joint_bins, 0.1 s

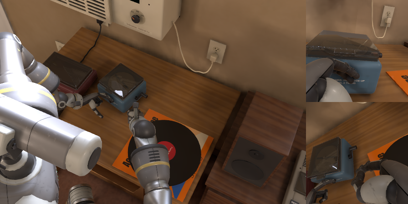R joints 68 -1 -87 85 -115 44 -85, 407 301 203, -62 67 -42, 75 32 -58, 0, tips 27 65 79, 24 92 102, 4 34 53, -8 31 49, -18 31 46. L joints -33 78 -26 101 -78 -44 -146, 357 443 61, 59 -48 -65, -68 -73 -8, 70, tips 13 2 105, 20 -81 106, 5 -81 105, -8 -34 55, -18 -33 50. Torso joints 242. Camera 290 -383 1277, 18 54 -82, 96 -29 2

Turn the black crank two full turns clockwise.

128 128 128 128 128 128 128 0 128 128 128 128 128 128 128 128 128 128 128 128 128 128 128 133 127 129 123 125 134 132 237 128 128 128 128 128 128 128 128 128 128 128 128 128 128 128 128
